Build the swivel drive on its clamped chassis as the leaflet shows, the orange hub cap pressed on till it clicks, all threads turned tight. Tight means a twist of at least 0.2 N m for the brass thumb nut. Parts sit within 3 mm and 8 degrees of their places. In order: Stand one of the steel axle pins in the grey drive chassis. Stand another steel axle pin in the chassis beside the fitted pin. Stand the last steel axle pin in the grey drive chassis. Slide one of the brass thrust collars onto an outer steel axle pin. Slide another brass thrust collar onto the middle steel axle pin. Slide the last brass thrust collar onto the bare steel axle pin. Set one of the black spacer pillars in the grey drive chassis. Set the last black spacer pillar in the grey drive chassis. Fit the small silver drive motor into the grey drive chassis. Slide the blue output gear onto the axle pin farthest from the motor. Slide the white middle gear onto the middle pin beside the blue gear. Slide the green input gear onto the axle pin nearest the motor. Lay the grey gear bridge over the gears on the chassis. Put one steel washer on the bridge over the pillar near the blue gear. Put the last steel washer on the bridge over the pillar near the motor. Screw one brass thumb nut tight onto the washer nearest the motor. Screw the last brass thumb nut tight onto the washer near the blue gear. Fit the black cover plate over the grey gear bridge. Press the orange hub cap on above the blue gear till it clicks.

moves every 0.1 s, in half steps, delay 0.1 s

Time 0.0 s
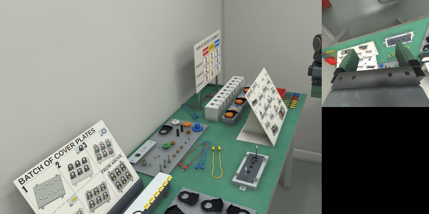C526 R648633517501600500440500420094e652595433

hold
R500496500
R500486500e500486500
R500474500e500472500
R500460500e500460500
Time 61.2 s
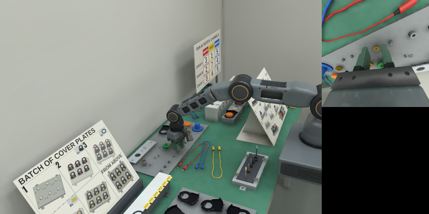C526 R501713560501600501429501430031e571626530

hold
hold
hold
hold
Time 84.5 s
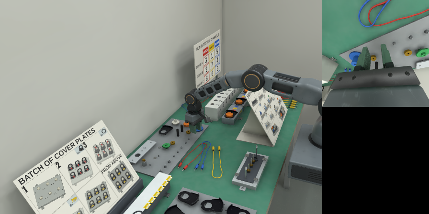C526 R528706585501600500429501430030e590621539

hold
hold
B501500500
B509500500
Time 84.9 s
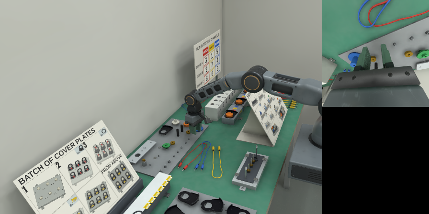C526 R528707585501600501429501430030e589621539

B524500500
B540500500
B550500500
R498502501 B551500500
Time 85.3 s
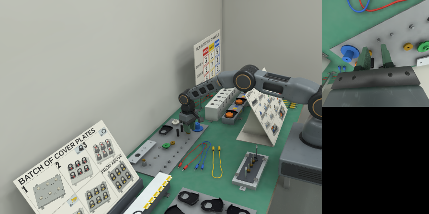C526 R515707592501600501429501430030e577621547

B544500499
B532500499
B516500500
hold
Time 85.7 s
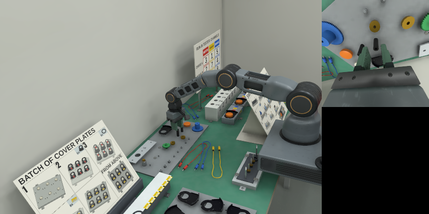C526 R503707600501600500429501430030e565622554

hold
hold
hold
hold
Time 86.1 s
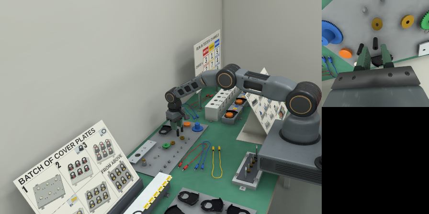C526 R503707599501600501429501430030e565622554

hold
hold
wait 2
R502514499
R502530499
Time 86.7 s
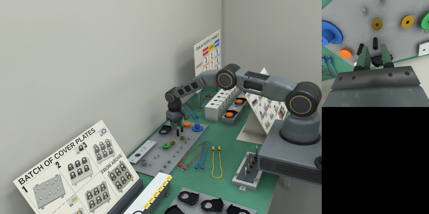C526 R503707599501600501429501430030e565622554

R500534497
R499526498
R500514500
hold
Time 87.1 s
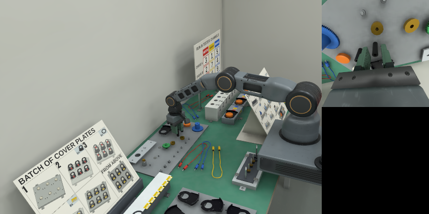C526 R503713599501600501429501430030e564626554

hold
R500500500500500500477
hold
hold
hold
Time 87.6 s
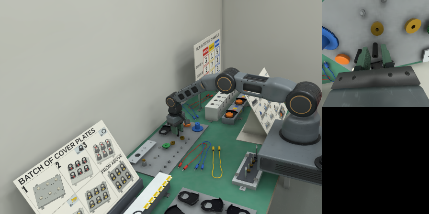C526 R503713599501600501429501430027e565626554

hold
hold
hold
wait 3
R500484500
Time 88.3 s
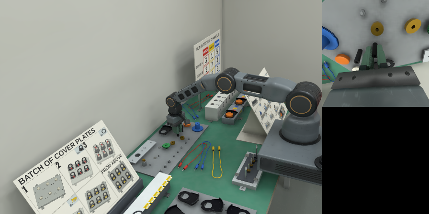C526 R503713599501600501429501430013e565626554

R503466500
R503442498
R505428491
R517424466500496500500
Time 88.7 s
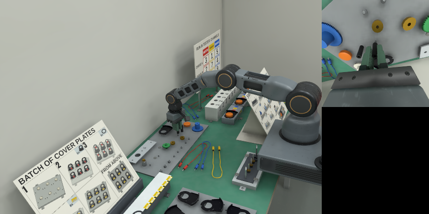C526 R504705599501600501429501430013e566617553

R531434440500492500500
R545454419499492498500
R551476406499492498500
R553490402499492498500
